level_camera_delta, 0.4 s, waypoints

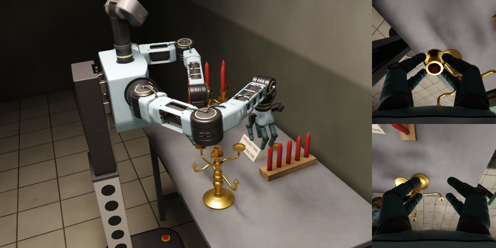R 223 768 1192, 0 100 0, 44 0 -90, 50, tips 19 -33 131, 19 33 131, -19 33 131, -19 -33 131. L 2 853 1348, -1 100 0, 96 1 -27, 28, tips 19 22 131, 19 -22 131, -19 -22 131, -19 22 131. Base. Camera 1828, -3 50 87, 100 7 0

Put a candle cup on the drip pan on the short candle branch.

R500500501500499499501t500500500i500501500m500500500r500500500 L501468501500500500499t500500500i500500500m500500500r500500500 B500500500
